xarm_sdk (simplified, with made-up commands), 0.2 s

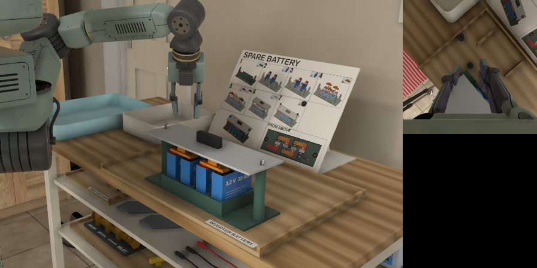R 660 27 171, 26 29 -92, 75 -66 0, 40. Base. Camera -85 -820 471, 65 69 -31, 73 -68 2
arm.set_servo_cartesian([660.1, 27.0, 170.7, 179.9, -22.8, 48.7])
arm.set_gripper_position(281)
base.move(0.0, 0.0, 0.0)

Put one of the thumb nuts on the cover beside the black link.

arm.set_servo_cartesian([674.6, 57.4, 154.0, 179.8, -22.7, 58.4])
base.move(-0.1, 0.1, 0.0)
